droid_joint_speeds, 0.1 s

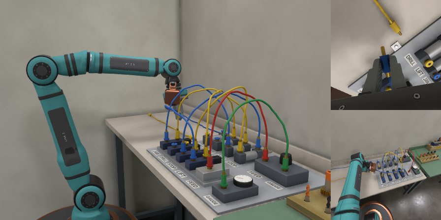R joints -17 -19 116 -14 77 111, 486 74 116, 17 -19 -97, 98 -1 18, 15. Camera 444 -1340 453, -2 98 -21, 100 1 -2

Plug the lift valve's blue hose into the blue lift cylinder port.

[-0.29, 0.24, -0.17, -1.25, 0.29, -0.31, 1.00]
